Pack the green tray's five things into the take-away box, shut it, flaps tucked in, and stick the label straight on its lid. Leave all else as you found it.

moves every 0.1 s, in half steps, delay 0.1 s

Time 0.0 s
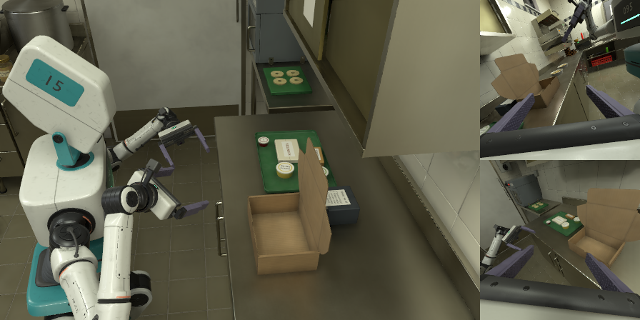C538 R465692462542552574572531438128e435703352 L455732546544510411412523459128e365764584

hold
R500494500e500494500 L500494500
R500480500e500482500 L500482500e500482500
R500464500e503466501 L500466500e500466500
R500454500e506458504 L500452500e501456502
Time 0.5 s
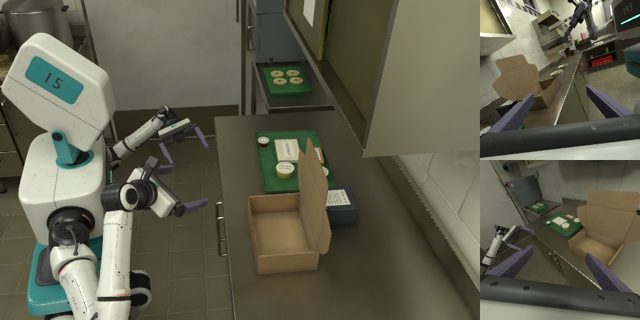C538 R465689462542552575572531438128e435702353 L455729546544510411412523459128e366762584

R500448500e510454506 L500448500e502454504
R500454500e506458504 L500454500e501458502
R500460500e500460500 L500460500e500460500
R500470500e490462494 L500468500e498462496
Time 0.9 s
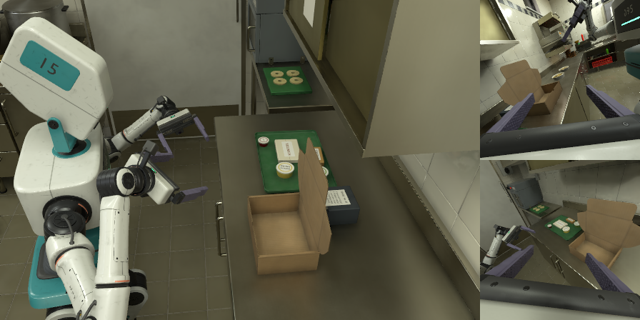C538 R465678462542552574572531438128e437692354 L455718546544510411412523459128e366752585

R500484500e487474491 Le496476495
hold
hold
L500498500
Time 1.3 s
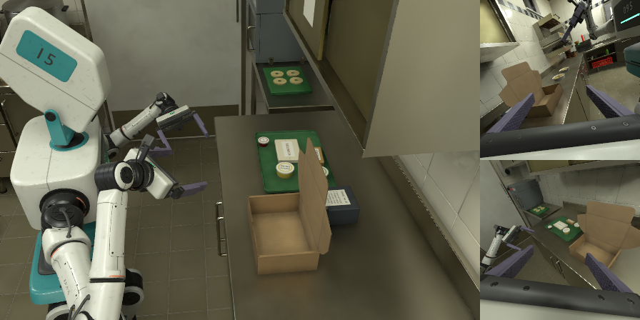C538 R465675462542552574572531438128e435687352 L455716546544510411412523459128e365747584

hold
hold
B507500493
B521500479
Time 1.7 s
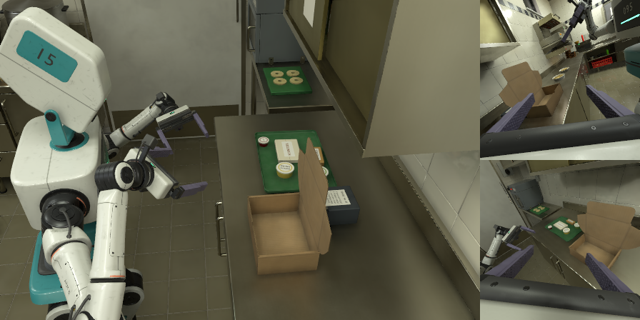C538 R465675461542552574572531438128e435687352 L456715546544510411412523459128e365747584

R504502500 B537499463
L508504498 B548498452
R504502498 B554497446
B555497445
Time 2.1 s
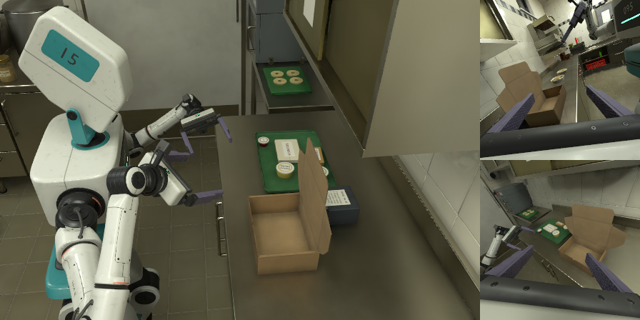C538 R480675454551552569564531430128e436687349 L480715539533510406407523470128e390747587

B550498449
B540498459
B526499473
R496498500 B511500489
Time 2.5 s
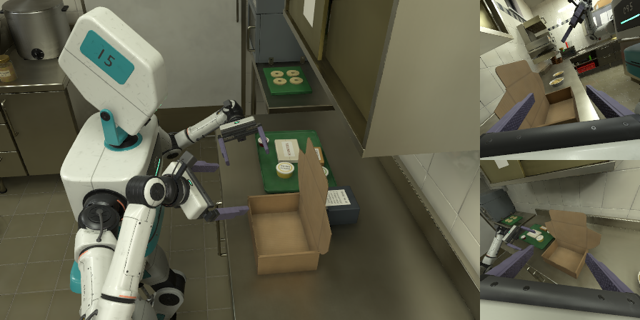C538 R496675442560552561553531421128e437687344 L508716526519510402404523484128e428747586

R496498502 L495498504
L495498504
hold
hold
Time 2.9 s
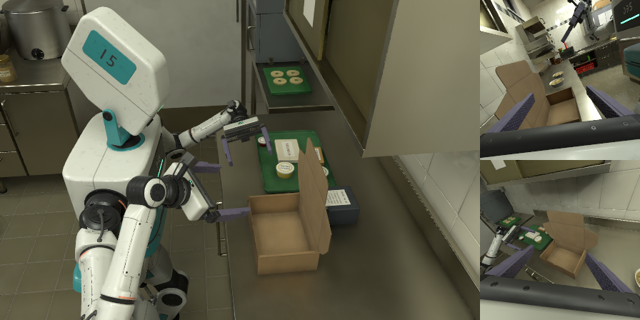C538 R496675441560552561553531421128e438687344 L509715526519510402404523484128e433747586

hold
hold
hold
L506502508501494502496
L511504519503488505500
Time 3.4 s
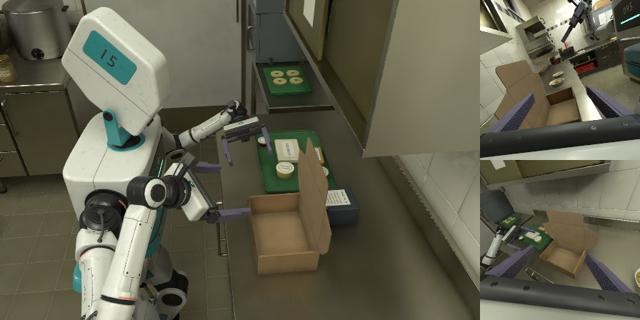C538 R496675441560552561553531421128e438687344 L509715525519510402404523484128e432747586

L520508532503480507500
L530512543503474512500
L534514552504468513500
L536514556505466515500
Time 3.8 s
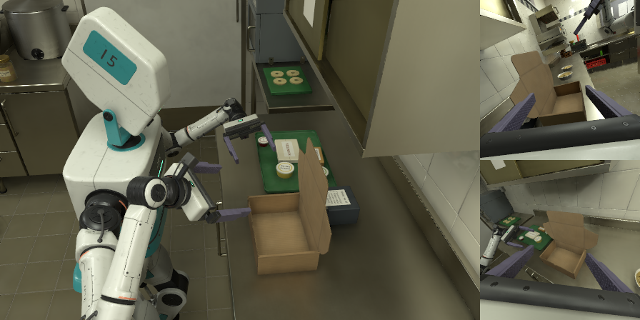C538 R496675441560552561553531421128e438687344 L515717533534515407407517469124e428746588

L535514559505466515500
L535516559507464514500
L535516559507464514500
L535516559504466513500
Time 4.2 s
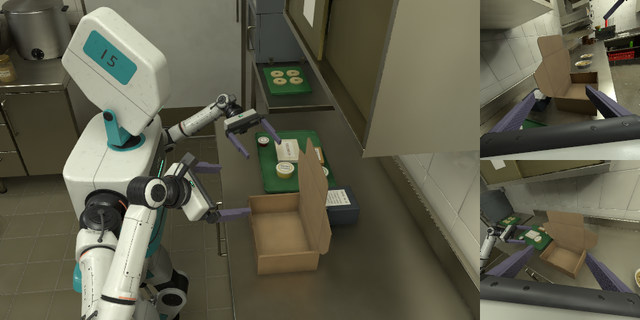C538 R496675441560552561553531421128e438687344 L522721546555524420417509445124e422744591

L533516559504466513500
L533516559507464514500
L533514559507464514500e493486512
L531516560505466515500
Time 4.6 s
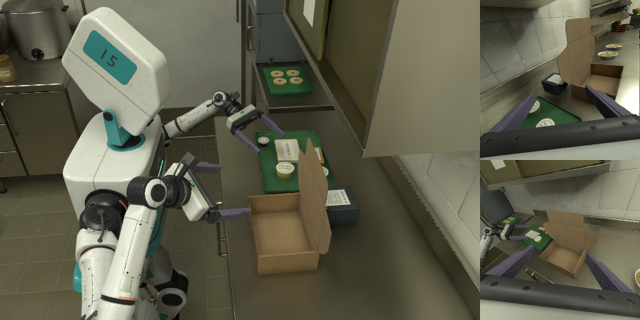C538 R496675441560552561553531421128e438687344 L530724559571534438433503426124e418741594

L532516562505466515500
L530516561507466514500
L529516559504464513500
L527516556504464513500
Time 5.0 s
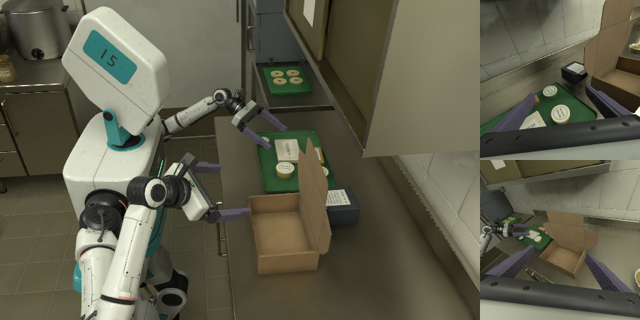C538 R496675441560552561553531421128e438687344 L536727572580544459454500411124e418737598

L523514547502464514500
L519514535498466514500
L514514524493466512500
L511516519492464511500
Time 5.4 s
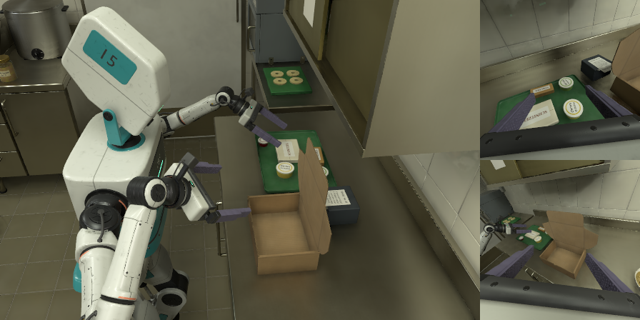C538 R496675441560552561553531421128e438687344 L541731582583553480479496402124e421734601

L511516517492464511500
L511514514490466511500
L510514515491466513500
L511514517491464513500e543502493
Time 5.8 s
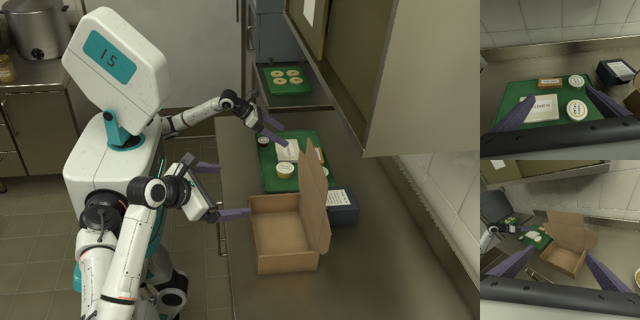C538 R496675441560552561553531421128e438687344 L544734585581559498506489401124e426734600

L509514518490464511500e546506489
L507516514490466511500e545504487
L507516514491466513500
L509514514493466512500
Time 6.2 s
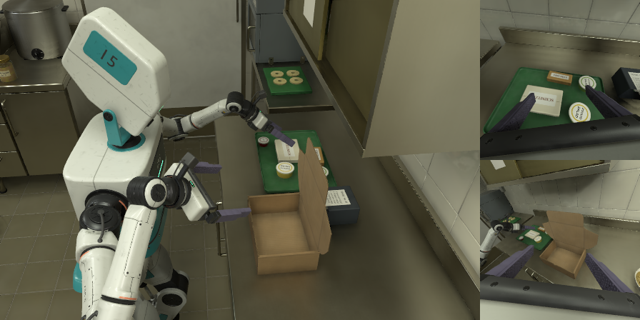C538 R496675441560552561553531421128e438687344 L546737589573567514533483407124e435734598

L509516514492466511500e549494487
L507516514490466511500e544478499
L507514514491466513500e544464508
L505514515493466512500e545462505
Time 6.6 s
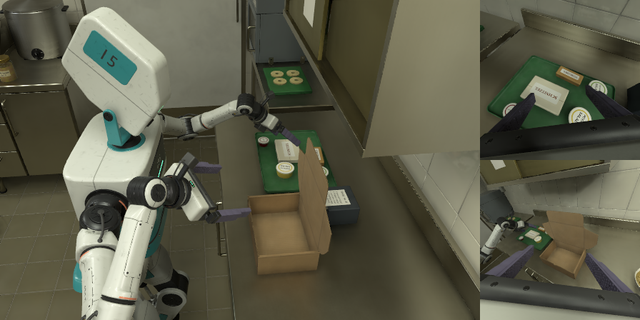C538 R496675441560552561553531421128e438687344 L547741592561574527558482420124e446732596

L505516511490466511500e541464502
L505514511490466511500e542464500
L504514513490466511500e543464497
L503514512490466511500e541466493
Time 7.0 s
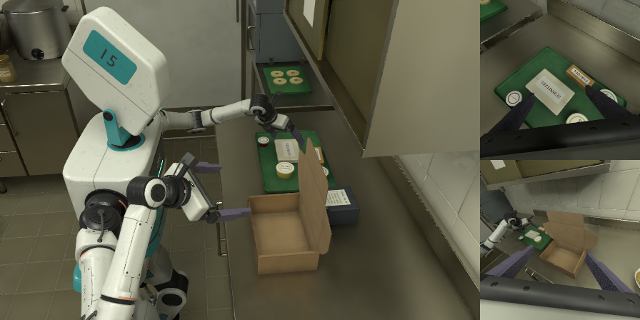C538 R496675441560552561553531421128e438687344 L549744595545581536578484440124e455724597

L505514511492466511500e542466491
L505514511493466512500e541466489
L505514511490466511500e540468485
L504514509490466511500e539466484
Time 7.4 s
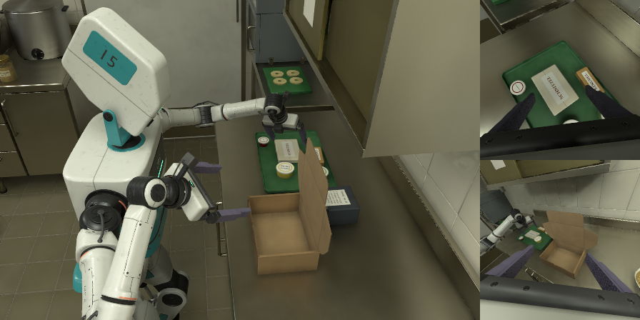C538 R496675441560552561553531421128e438687344 L550747597527587540592488463124e464717595

L503514507490466511500e538464482
L505514506492466511500e539464479
L506512508492468511500e537468475
L505510506492470511500e533470473
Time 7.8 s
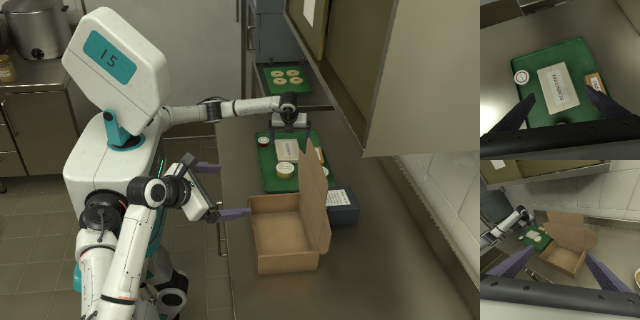C538 R496675441560552561553531421128e438687344 L551750599509592539599495489124e473709591

L503508505495478507500e526474481
L502506504497486504500e516484488
hold
L501500502500498500500
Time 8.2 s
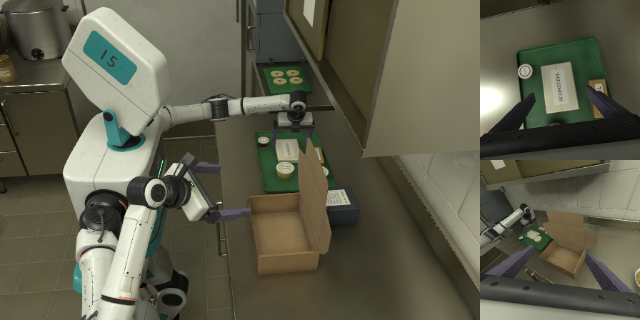C538 R496675441560552561553531421128e438687344 L551752600498593536600500505124e479703586

hold
hold
L499510503
L497524508e493502508
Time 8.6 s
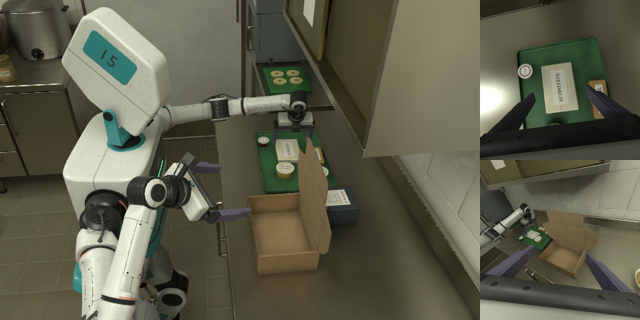C538 R496675441560552561553531421128e438687344 L551752600498593536600500505124e479703586

L495540513e490502511
L494550516
L494552516
L496544515500498500500
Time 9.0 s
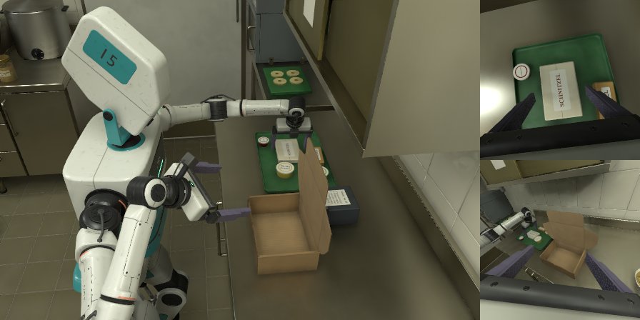C538 R496675441560552561553531421128e438687344 L550761603498593536600500505124e477705587

L499530512
L501516506
L499508503
hold
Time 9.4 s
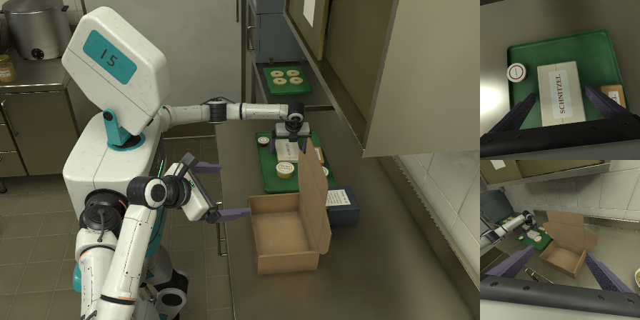C538 R496675441560552561553531421128e438687344 L550767605497593536600500506124e477707587

hold
L500498500500500500461
hold
hold
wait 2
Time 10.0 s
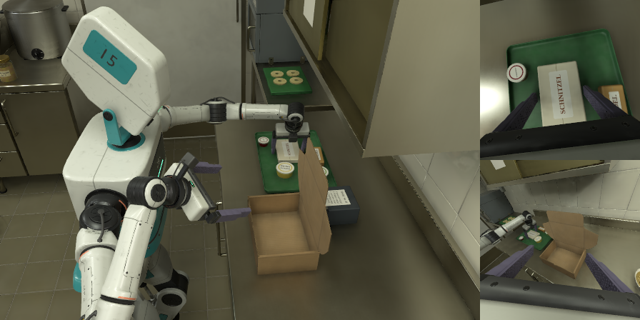C538 R496675441560552561553531421128e438687344 L550767605498593536600500506103e477707587

hold
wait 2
L500492500
L500480500
L497462493499504498500
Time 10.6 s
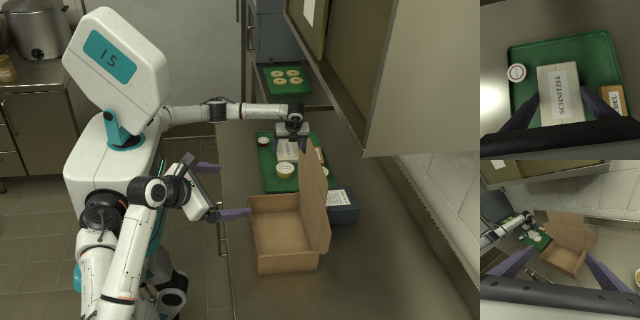C538 R496675441560552561553531421128e438687344 L550766606498593536600500506100e477707587

L491448482500508500500
L483444460500516500500
L472450438500524500500
L463458424500530500500e475494527
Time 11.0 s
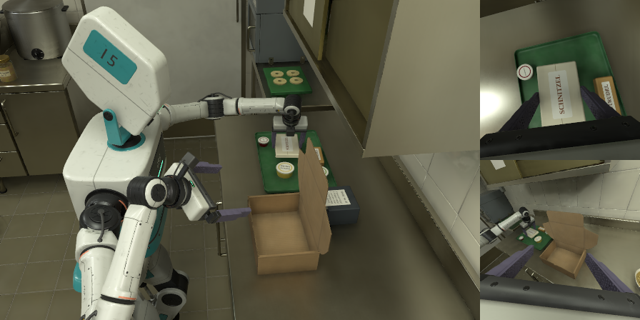C538 R496675441560552561553531421128e438687344 L547755599502593536600499497100e474705591

L460462417499534503500e479482526
L458464414499536503500e484468523
L457464412499534503500e488456521
L456464410499534503500e497452512
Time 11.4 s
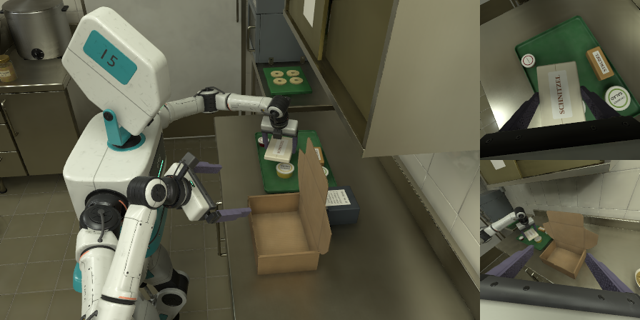C538 R496675441560552561553531421128e438687344 L538747581511593535596499471100e469701597

L458464409499536503500e498450510
L459464411498536501500e504446503
L459466411498534501500e508450498
L464472411498534501500e514460487
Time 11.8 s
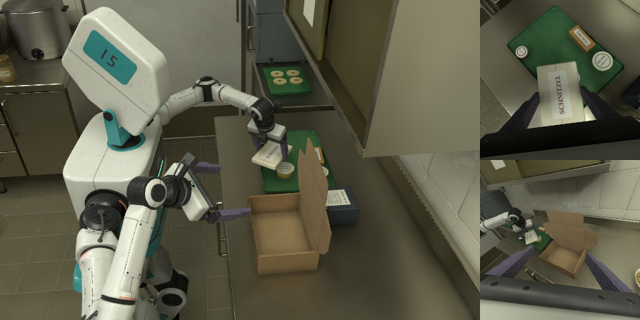C538 R496675441560552561553531421128e438687344 L529740562520593531585500447100e469690599

L469480413499536503500e520464481
L476492414499536503500e524474477
L483498415498536501500
L487504418498536501500
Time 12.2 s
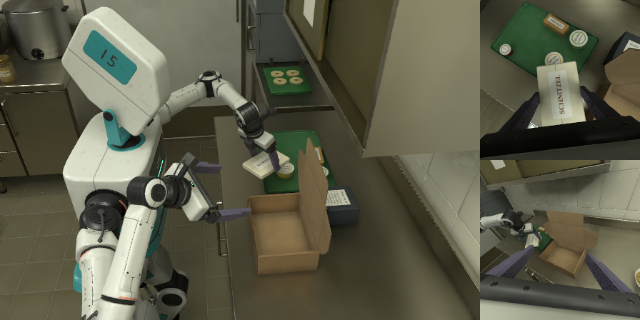C538 R496675441560552561553531421128e438687344 L523736544526593525568500426100e473683595

L490506416500536500500
L504508411500534500500
L515510406500534500500
L526514403498536501500
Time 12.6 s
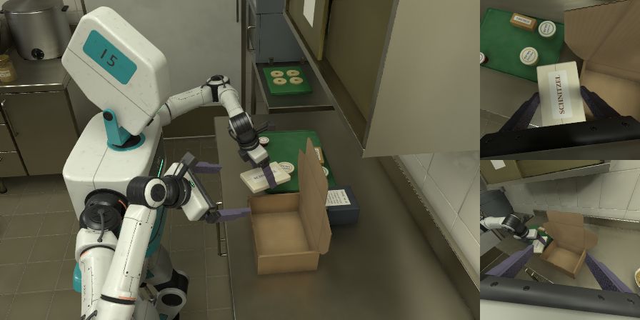C538 R496675441560552561553531421128e438687344 L523738525531593517546501411100e480683587

L532516400497536499500
L532514405499534498500e535500434
L531512412499532498500e529500441
Re497500499 L523508433499524498500e519502453
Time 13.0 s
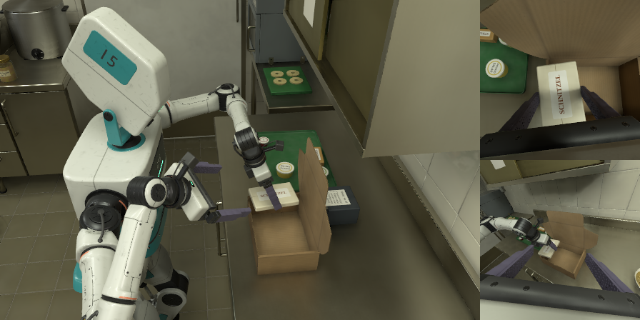C538 R496675441560552561553531421128e438687344 L529742504534594508521501402100e489684573

L514506455497514499500e511502472
L507502479497508499500
hold
hold
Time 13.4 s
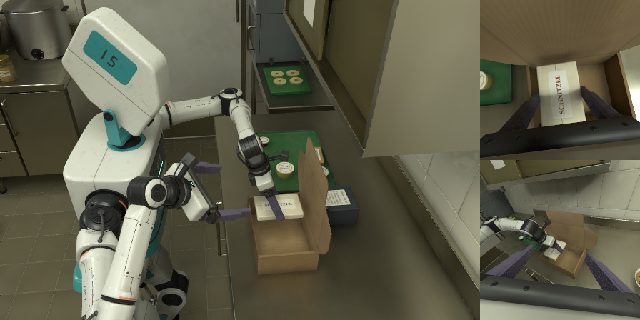C538 R496675441560552561553531421128e438687344 L532743495535594504511500401100e492685566

hold
L503510501
L505526502
L507546501
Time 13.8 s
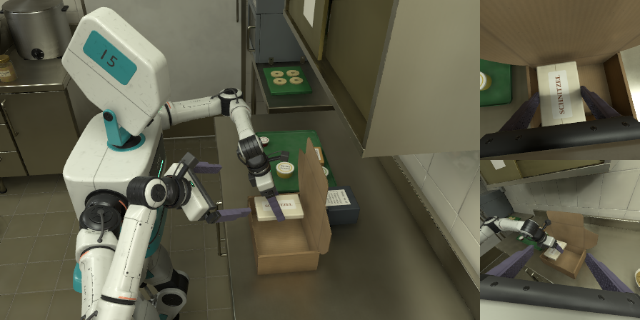C538 R496675441560552561553531421128e438687344 L532744496535593504511500401100e492685567

L507562501
L506570499
L504572500
L501558502
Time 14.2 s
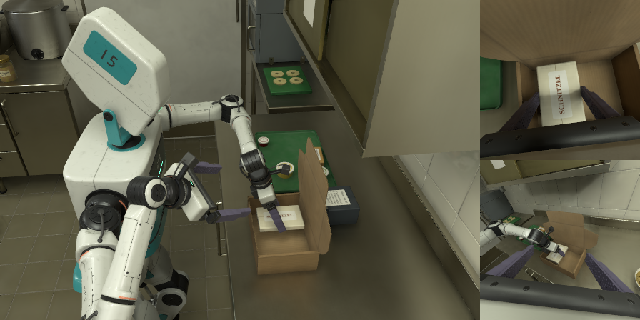C538 R496675441560552561553531421128e438687344 L534758496535594504511500401100e492692566

L500542500
L500526500
L500514500500500500510
L500504500
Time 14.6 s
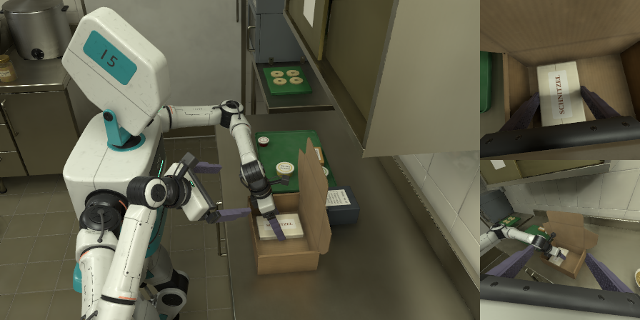C538 R496675441560552561553531421128e438687344 L534767496535594504511500401100e492697566

hold
hold
hold
hold
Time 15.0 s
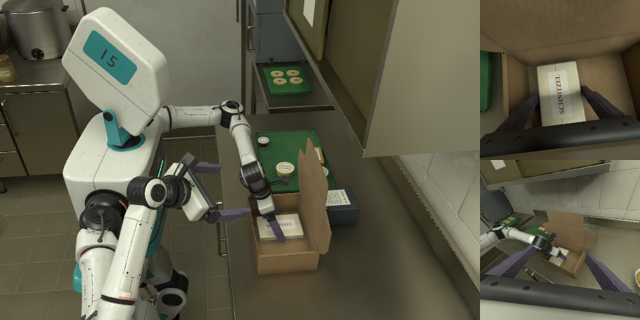C538 R496675441560552561553531421128e438687344 L534767496535593504511500401110e492697566

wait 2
L498490501
L494478501
L488454499
L487432500
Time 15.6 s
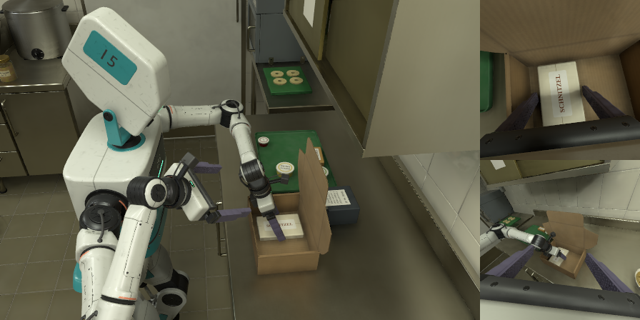C538 R496675441560552561553531421128e438687344 L533765496535593504511500401110e492696566

L486418507
L486416518e496450520
L494428543502504499500
L504444567502506499480
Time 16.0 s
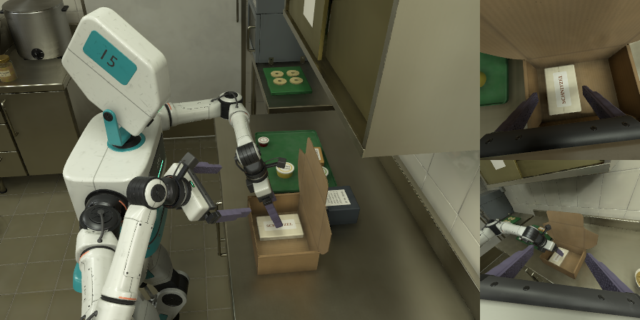C538 R496675441560552561553531421128e438687344 L530748498536593504511500401110e491688569

L513464587500506500500
L522482596500504500500
L526500599500504500500
L528510600500506500500
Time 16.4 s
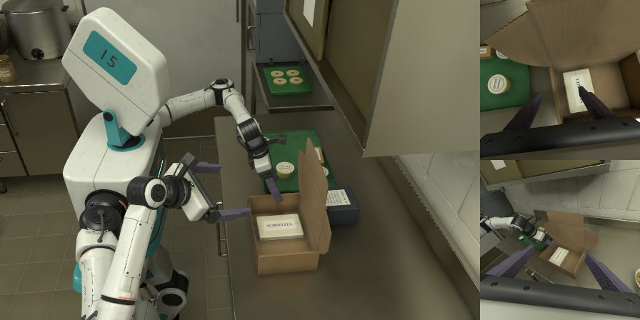C538 R496675441560552561553531421128e438687344 L533740515537593502507500400090e483684584

L529514601502506499500
L530514603502504499500
L531514601501504497500
L533514600501506497500e450502540
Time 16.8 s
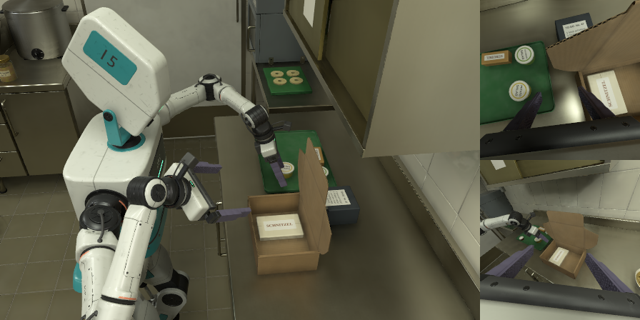C538 R496675441560552561553531421128e438687344 L539742537537593501503500400090e471687597

L538516593e466500525
L550516580500504500500
L567520556
L585518539
